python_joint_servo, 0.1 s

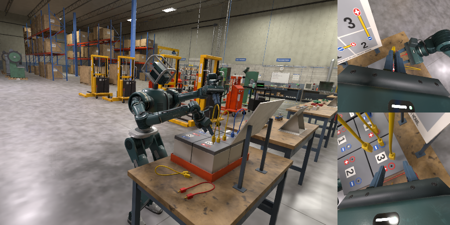R joints 78 43 -60 83 97 -75 -28, 583 -156 315, 27 59 -76, 91 -42 0, 50. L joints 106 5 -69 62 85 -72 10, 593 -96 495, 47 -54 -70, -76 -65 -2, 6. Torso joints 378. Base. Camera 981 -1222 665, -54 81 -22, 82 56 7
right.servo_j([1.360, 0.746, -1.042, 1.449, 1.691, -1.307, -0.492])
right.gripper.move(0.050)
left.servo_j([1.842, 0.090, -1.202, 1.079, 1.484, -1.257, 0.168])
left.gripper.move(0.006)
torso.move(0.378)
base.move(0.000, 0.000, 0.000)

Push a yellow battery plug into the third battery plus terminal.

right.servo_j([1.295, 0.738, -1.052, 1.453, 1.659, -1.247, -0.514])
left.servo_j([1.822, 0.103, -1.209, 1.112, 1.471, -1.244, 0.182])
left.gripper.move(0.000)
